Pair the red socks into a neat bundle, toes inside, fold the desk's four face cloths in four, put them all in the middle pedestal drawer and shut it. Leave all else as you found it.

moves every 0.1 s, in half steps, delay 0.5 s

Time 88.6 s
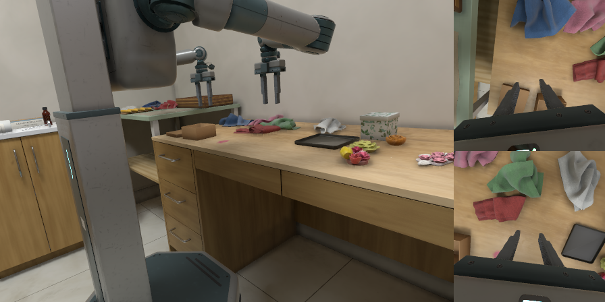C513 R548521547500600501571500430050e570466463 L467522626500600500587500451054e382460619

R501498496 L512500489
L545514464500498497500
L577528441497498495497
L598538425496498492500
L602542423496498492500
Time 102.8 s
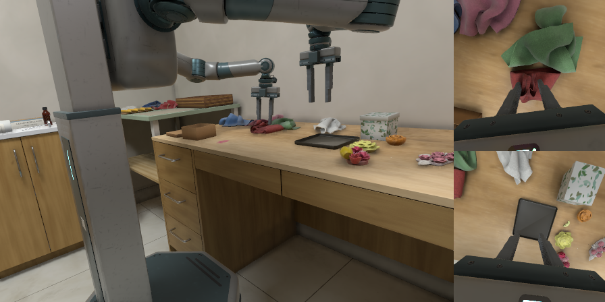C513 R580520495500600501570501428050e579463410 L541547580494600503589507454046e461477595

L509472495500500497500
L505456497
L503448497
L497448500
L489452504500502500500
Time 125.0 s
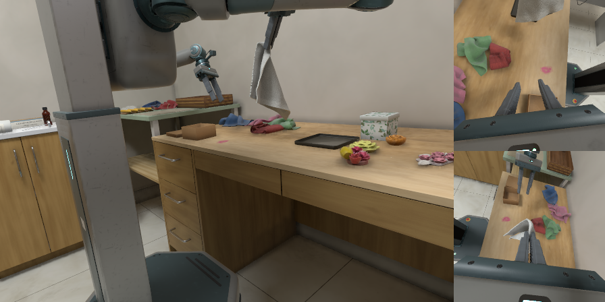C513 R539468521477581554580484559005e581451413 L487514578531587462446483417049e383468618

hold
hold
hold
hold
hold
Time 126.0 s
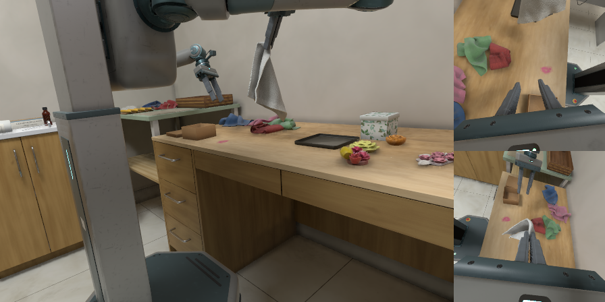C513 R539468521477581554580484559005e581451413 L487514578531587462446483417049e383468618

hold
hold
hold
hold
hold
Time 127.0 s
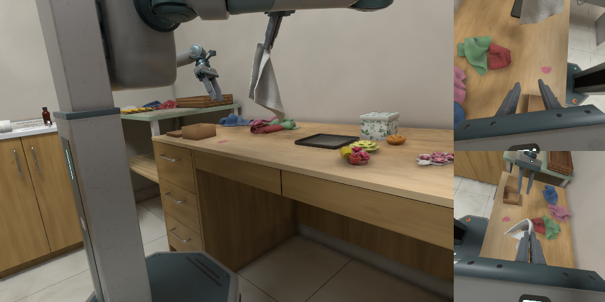C513 R539468521477581554580484559005e581451413 L487514578531587462446483417049e383468618

hold
hold
hold
hold
hold
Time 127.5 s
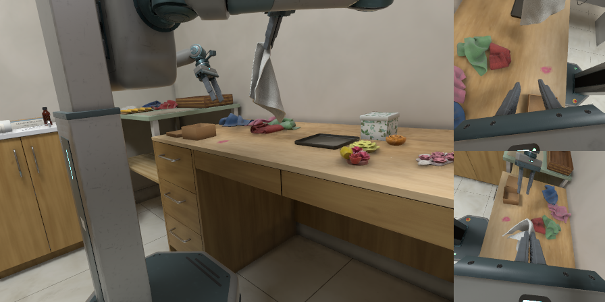C513 R539468521477581554580484559005e581451413 L487514578531587462446483417049e383468618

hold
hold
hold
hold
hold
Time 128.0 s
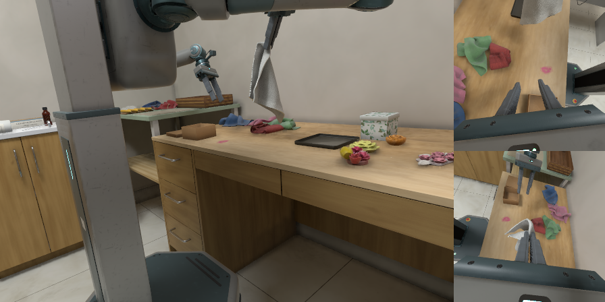C513 R539468521477581554580484559005e581451413 L487514578531587462446483417049e383468618

hold
hold
hold
hold
hold
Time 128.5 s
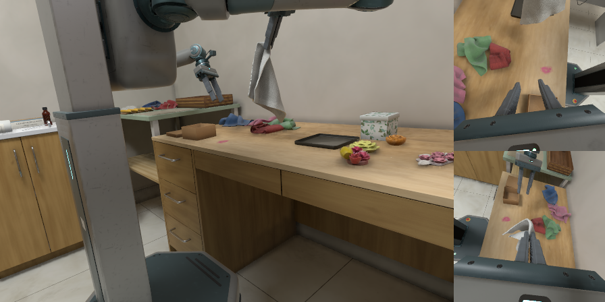C513 R539468521477581554580484559005e581451413 L487514578531587462446483417049e383468618

hold
hold
hold
hold
hold
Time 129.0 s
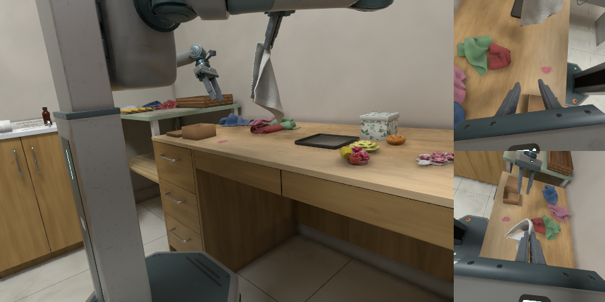C513 R539468521477581554580484559005e581451413 L487514578531587462446483417049e383468618

hold
hold
hold
hold
hold
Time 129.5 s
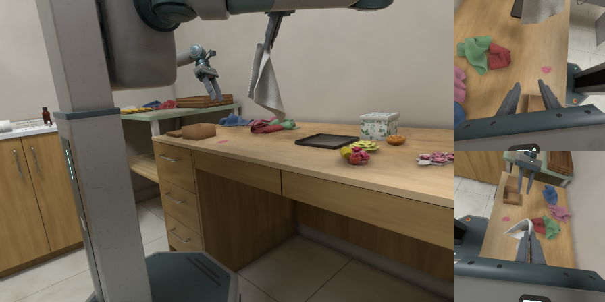C513 R539468521477581554580484559005e581451413 L487514578531587462446483417049e383468618

hold
hold
hold
hold
hold
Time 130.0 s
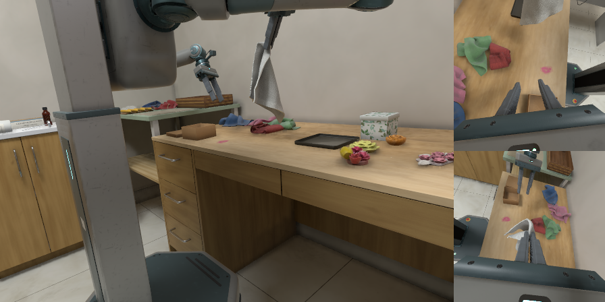C513 R539468521477581554580484559005e581451413 L487514578531587462446483417049e383468618

hold
hold
hold
hold
hold
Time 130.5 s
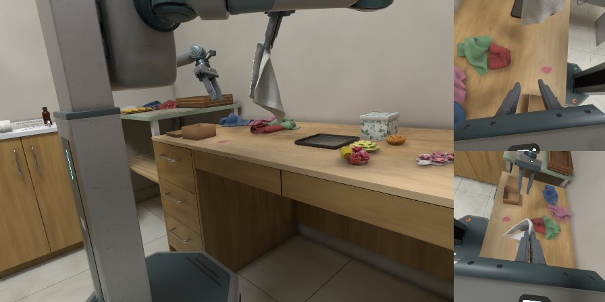C513 R539468521477581554580484559005e581451413 L487514578531587462446483417049e383468618

hold
hold
hold
R500498497500504500500 L499496492498500496500
R501498498500510500500 L500492487494498492500
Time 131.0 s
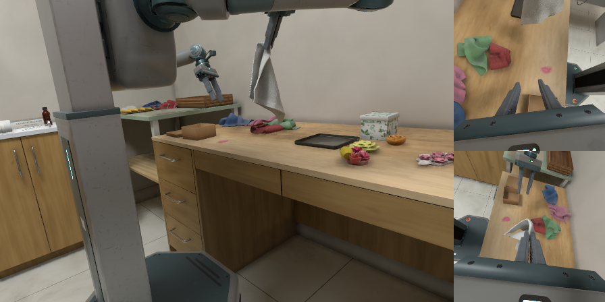C513 R539468521477581554580484559005e581451413 L487514578531587462446483417049e383468618

R504498498500512500500 L502490481492498488500
R504498498500514500500 L505488481492496488500
R504498498500516500500 L509488479492496488500
R504498498502518501500e499492494 L512488479492494488500
R507498498503520500500 L516488474493494486500
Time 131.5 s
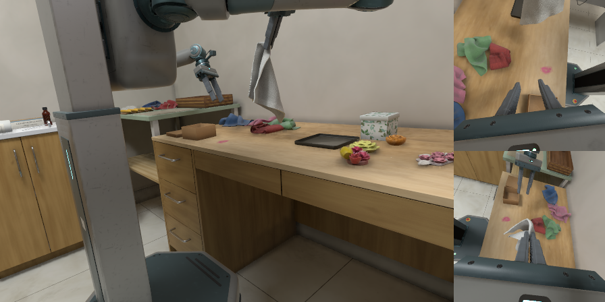C513 R540468521477581554580484558005e581451413 L487514577532586461446483418049e382468617

R508498499501522498500 L520486472494492485500e488502498
R510498498500526500500 L524482468494492482500
R510498498500530500500 L529482464495490481500
R511498499500534500500 L533482460495488481500
R511498499500534500500 L538480456497486479500
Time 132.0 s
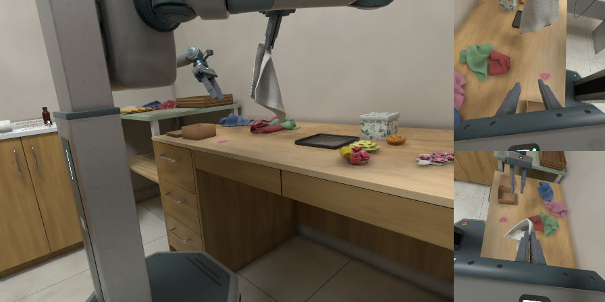C513 R541468521483581556586484548005e581449411 L489512573540581457447482417049e378469617

R514498499500536500500 L541478453498486477500
R514498499500538500500 L542478449498486477500
R514498499500540500500 L543480447498484477500
R514498499500540500500 L545480449498484477500
R514498499501540498500 L545480449499484479500
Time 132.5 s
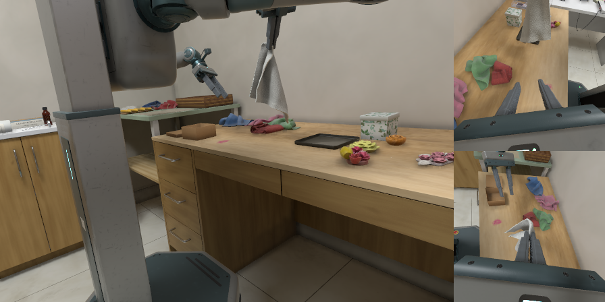C513 R543468521495581559594484530005e581447412 L495509566553573458451486414049e377471616

R514498499501540498500 L546478450501484477500
R511498499500538500500 L546480450499484479500
R511496499500536500500 L544482453501486480500
R511496499500534500500 L540484458500486482500
R511498499500530500500 L536486462501488483500
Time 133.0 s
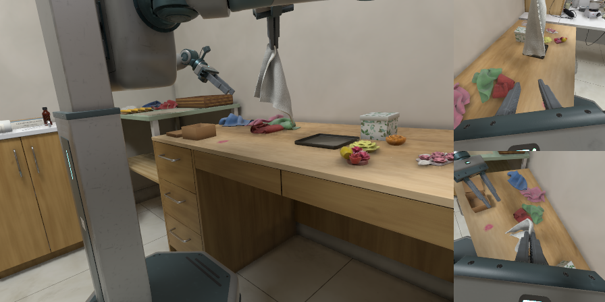C513 R546468521511581558599484503005e581444416 L504505556569563463459492409049e382478615

R510498498500528500500 L532490467500490484500
R507498498500524500500 L530492473500490487500
R506498499501520498500 L526496478500492490500
R506498499500518497500 L525500482501494493496
R504498498498516499500 L523502485499494494500
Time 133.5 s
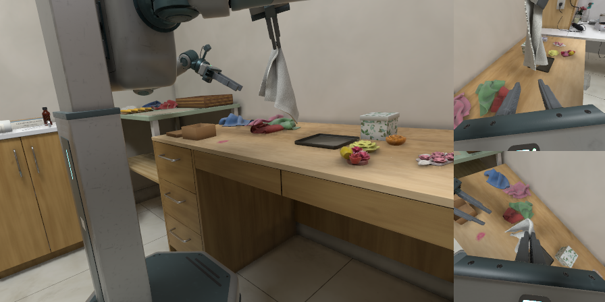C513 R549468521526581553596484476005e581441424 L513502547580552471468497405049e392490611

R504498498500514500500 L522506489499494494494
R504498498500512500500e498486509 L522508492499496494500
R501498498500512500500e499476504 L522510495501496496497
R501498498500510500500e497472503 L521514497501498496500
R501498498500508500500e498474499 L518514500
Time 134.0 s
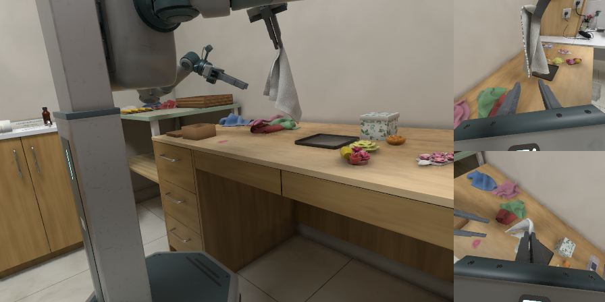C513 R551468521535581548591484462005e581439429 L520501542586546476474499403045e400499606

L511510499501498498500
L506504499
R498498499500502500500
hold
hold
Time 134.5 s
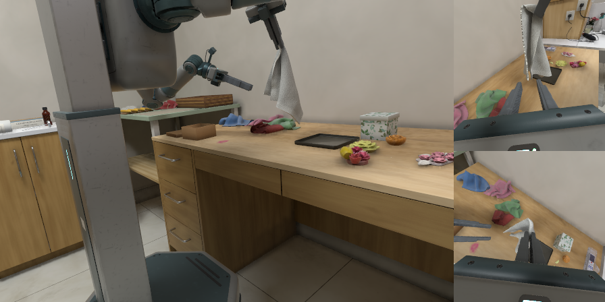C513 R552468521539581544587484454005e580435431 L525504540588543479477500403040e402505603

hold
hold
hold
hold
hold
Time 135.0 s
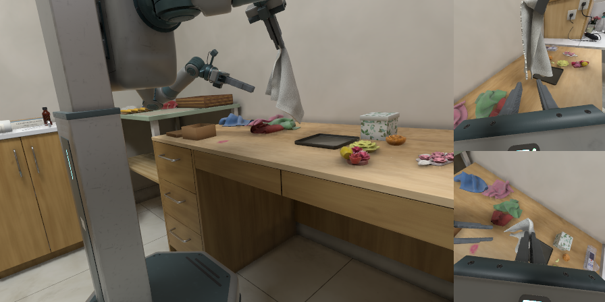C513 R552468521539581544587484453005e580434431 L526505541588543480477500403040e403506602

hold
hold
hold
hold
hold
hold
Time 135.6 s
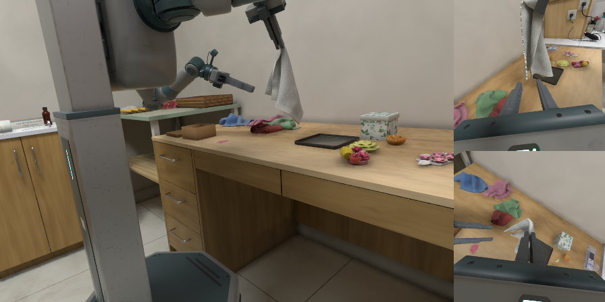C513 R552468521539581544587484453005e580434431 L526505541588543480477500403040e403506602

hold
L517500498500500500497
L535504498500500500495
R500498497 L549506497
L549508497500500500497
L545506496
L538508495e534502494
L534508494
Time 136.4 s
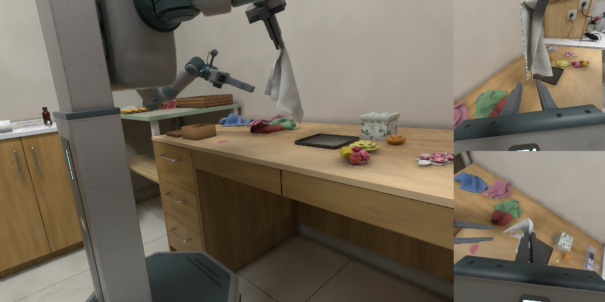C513 R552468521539581544586484453005e580434431 L527505541588543480477500403035e405506602

L531510494
L529510493
L525510495
L519510495
L512506495
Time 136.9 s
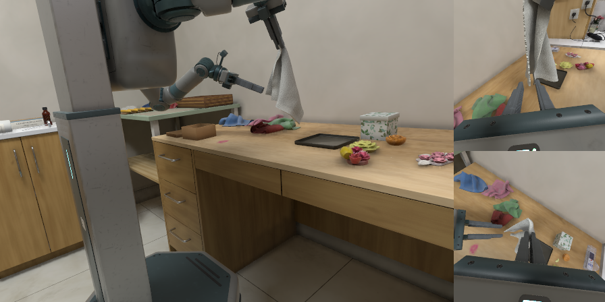C513 R552468521539581544587484453005e580434431 L537507540588543480477500403032e413507600

L507504495
hold
hold
hold
L498498499500500500494
